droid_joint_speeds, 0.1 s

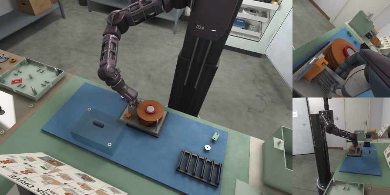R joints 53 55 -77 76 119 -61 -92, 450 -228 96, 0 8 -100, -5 100 8, 19, tips 13 24 104, 20 55 106, 5 55 105, -9 34 53, -19 34 48. Torso joints 827. Base. Camera 985 29 799, -63 -22 -74, -38 92 5

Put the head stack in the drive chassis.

[0.19, 0.19, 0.09, 0.33, -0.05, -0.15, 0.32, 0.76, 0.000, 0.000, 0.000, 0.000, 0.000, 0.000, 0.000, 0.000, 0.000, 0.000, 0.000, 0.000, 0.000, 0.000, 0.000, 0.000, 0.000, 0.000, 0.00]
